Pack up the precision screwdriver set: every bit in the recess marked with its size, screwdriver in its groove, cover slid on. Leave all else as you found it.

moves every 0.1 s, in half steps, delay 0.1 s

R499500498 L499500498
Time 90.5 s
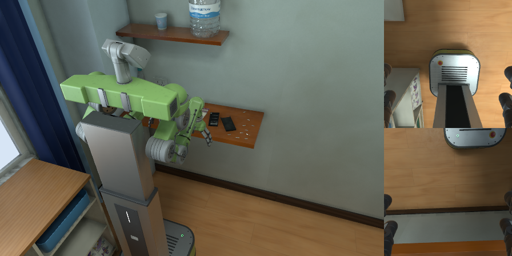C538 R497770567500600500408500538126t518426647i518574647m482574647r482426647e468736501 L440771605500600500593500462126t518574647i518426647m482426647r482574647e388735555

R499494498 L499494498
R499480498e500480500 L499480498e500480500
R499464498e500464500 L499464498e500464500
R499452498e500458500 L499452498e501456502
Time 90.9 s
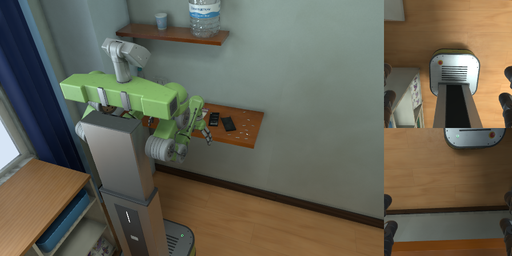C538 R497767567500600500408500538126t518426647i518574647m482574647r482426647e468734501 L440768605500600500593500462126t518574647i518426647m482426647r482574647e388733555

R499450498e500458500 L499450498e500458500
R499452498e500458500 L499452498e500458500
R499462498e500460500 L499462498e499460498
R499480498e500476500 L499480498e499476498
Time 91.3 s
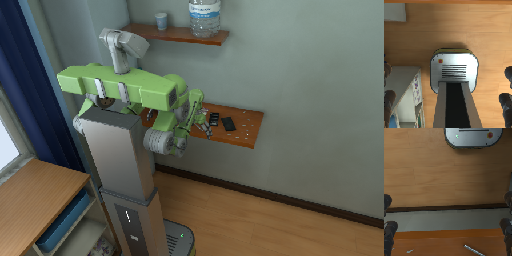C538 R497757567500600500408500538126t518426647i518574647m482574647r482426647e468724501 L440757605500600500593500462126t518574647i518426647m482426647r482574647e388723555

hold
hold
hold
hold
hold
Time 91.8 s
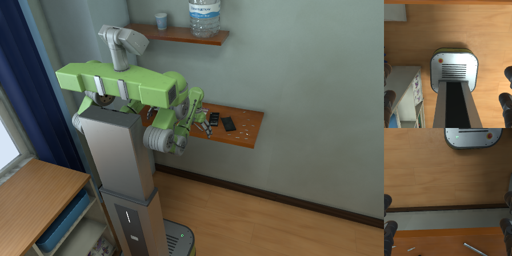C538 R497756567500600500408500538126t518426647i518574647m482574647r482426647e468721501 L440756605500600500593500462126t518574647i518426647m482426647r482574647e388720555

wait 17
R499496498t500503500i500497500m500497500r500503500 L499496498t500497500i500504500m500504500r500496500
R499496498502500499500t500509500i500491500m500491500r500509500 L499494498t500491500i500509500m500509500r500491500
Rt500512500i500488500m500488500r500511500 Lt500488500i500512500m500512500r500488500
R497498499t500510500i500489500m500489500r500511500 Lt500490500i500511500m500511500r500489500
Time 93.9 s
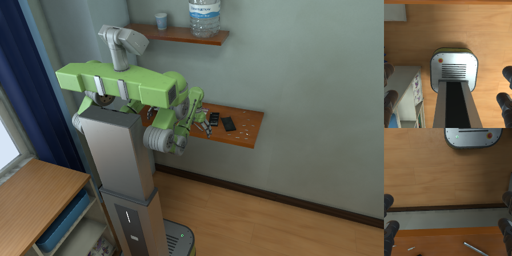C538 R497755567500600501408500538123t518430647i518569647m482569647r482431647e468721501 L440755605500600500593500462123t518570647i518431647m482431647r482569647e388720555

Rt500507500i500489500m500489500r500511500 Lt500493500i500511500m500511500r500489500
Rt500505500i500489500m500489500r500511500 Lt500494500i500511500m500511500r500489500
Rt500505500i500489500m500489500r500511500 Lt500495500i500511500m500511500r500489500
Rt500506499i500489499m500489499r500511499 Lt500494500i500511499m500511499r500489499
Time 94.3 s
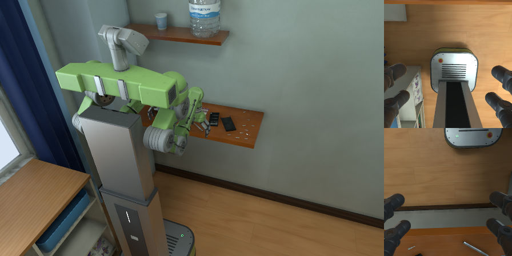C538 R497755567500600501408500538099t518441647i518556647m482556647r482443647e468721501 L440755605500600500593500462099t518559647i518444647m482444647r482556647e388720555

Rt500507500i500489495m500489495r500511495 Lt500493500i500511494m500511494r500489494
Rt500508500i500488490m500488490r500512490 Lt500492500i500512489m500512489r500488489 B501498503
Rt500509498i500488485m500488485r500513485 Lt500491499i500513486m500513486r500487486 B506491513
Rt500509495i500489489m500489489r500511489 L500500500t500491495i500511490m500511490r500489490 B514480529
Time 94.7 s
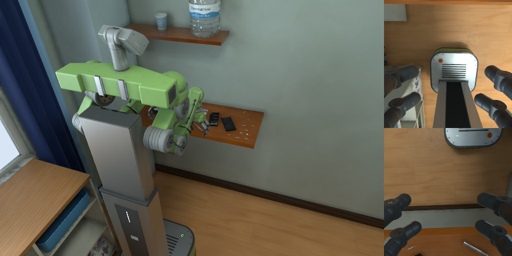C538 R497755567500600501407500538072t518451647i518539642m482539642r482461642e469721501 L440755605500600500593500462072t518549647i518461641m482461641r482539641e389720555

Rt500509491i500490494m500490494r500510494 Lt500491491i500510494m500510494r500490494 B521470545
Rt500509488i500490498m500490498r500509498 Lt500491488i500509498m500509498r500491498 B527463558
Rt500511489i500489499m500489499r500511499 Lt500489488i500511499m500511499r500489499 B531459564
Rt500509494i500489500m500489500r500511500 L506502506500500500500t500491493i500511500m500511500r500489500 B531458565
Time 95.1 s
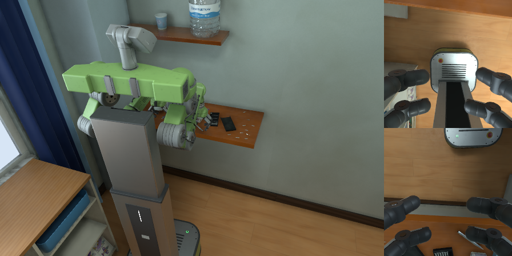C538 R503755580501600501403500526046t518464637i518526631m482526631r482474631e483721511 L441755610500600500597500474046t518536638i518474631m482474631r482526631e397720554

Rt500508497i500495500m500495500r500505500 L498500504t500492497i500505500m500505500r500495500 B528461560
Rt500508499i500496500m500496500r500504500 Lt500492499i500504500m500504500r500496500 B524467551
Rt500510500 Lt500490500 B517476537
Rt500501499i500498499m500498499r500502499 L488498493t500499499i500503499m500503499r500497499 B509487520
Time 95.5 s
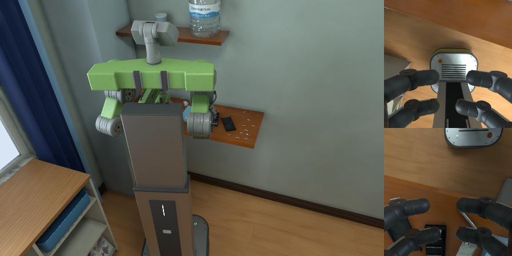C538 R511756601500600501400499508025t518475631i518517631m482517631r482483631e503721529 L445755619500600500600500492025t518525631i518483631m482483631r482517631e410721555

Rt500505497i500490495m500490495r500510495 Lt500495497i500511495m500511495r500489495
R495496492t500504500i500499500m500499500r500501500 Lt500496500i500500501m500500501r500500501
Rt500505500i500496499m500496499r500504499 Lt500495500i500503499m500503499r500497499
Rt500508497i500493496m500493496r500508496 Lt500497501i500495502m500495502r500505502
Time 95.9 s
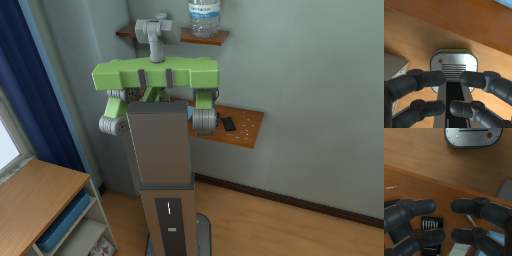C538 R510755604500600501400500504012t518482629i518510628m482510628r482489628e506721532 L443755620500600500600500496011t518518629i518490628m482490628r482510628e412721555

Rt500501501i500504502m500504502r500496502 Lt500499501
Ri500506503m500506503r500494503
hold
hold
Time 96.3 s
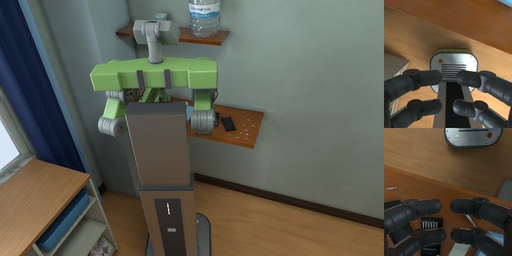C538 R510755604500600501400500504008t518487629i518510629m482510629r482490629e506721533 L443755620500600500600500496013t518515630i518486630m482486630r482514630e412721556

hold
hold
R499500503
R503504512500498500500
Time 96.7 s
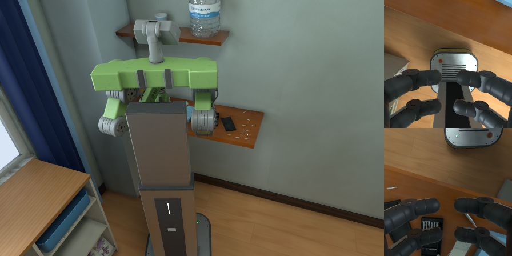C538 R510755604500600501400500504014t518485631i518514631m482514631r482485631e506721533 L444755620500600500600500496014t518515631i518486630m482486630r482514630e412721556

R506504525502496499500
R509502532502492499500
R508502535500490500500
R507500533500490500500
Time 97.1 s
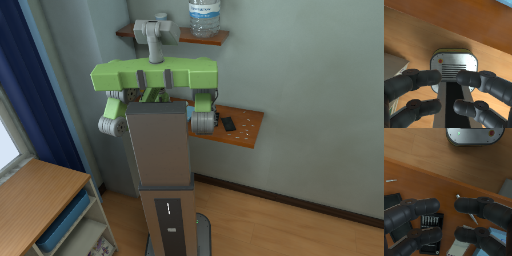C538 R512756609500600501400500501014t518484631i518514631m482514631r482485631e506722537 L444755620500600500600500496014t518515631i518486630m482486630r482514630e412721556

R507500533500490500500
R509500532500490500500
R513498532502488499500
R513500532503488501500
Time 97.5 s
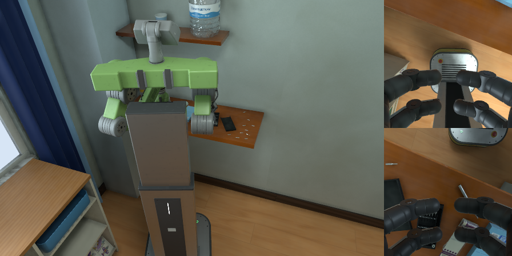C538 R514756617500600500400500493014t518484631i518514631m482514631r482485631e507721546 L444755620500600500600500496014t518515631i518486630m482486630r482514630e412721556

R513502532503490501500
R515502531502490499500
R517502530502488499500
R518502529500488500500
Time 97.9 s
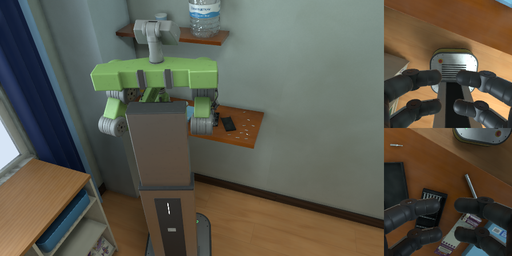C538 R517757625500600500401500484014t518485631i518515631m482514631r482485631e508721553 L444755620500600500600500496014t518515631i518486630m482486630r482514630e412721556

R519504526500490500500
R522506524502490499500
R524506523502490499500
R526506521502488499500
